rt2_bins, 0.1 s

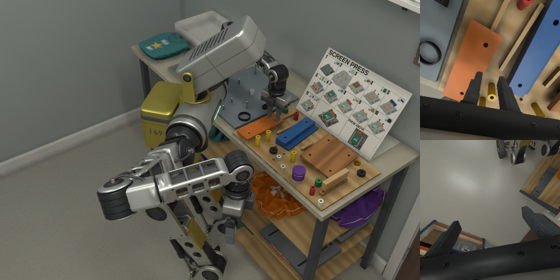R 264 -365 1090, 0 0 -100, 0 100 0, 110. L 257 354 893, 0 1 -100, 91 -41 -1, 28. Base. Camera 414 -1105 2051, -21 72 -66, 96 28 -1

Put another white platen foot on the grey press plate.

0 128 128 128 128 128 128 0 135 111 128 130 128 113 190 128 128 128
